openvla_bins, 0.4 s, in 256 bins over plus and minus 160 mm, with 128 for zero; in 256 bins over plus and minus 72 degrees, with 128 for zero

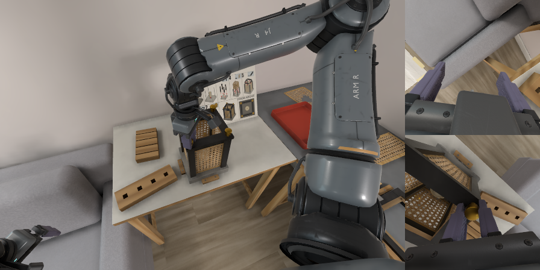R -44 22 538, 0 66 75, -35 70 -62, 24. L -469 328 454, -19 51 84, 45 -72 53, 94. Base. Head -63 48. Camera 684, 0 -66 -75

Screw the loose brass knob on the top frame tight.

128 128 128 128 157 161 107 128 128 128 128 128 128 255 128 128 128 128 128
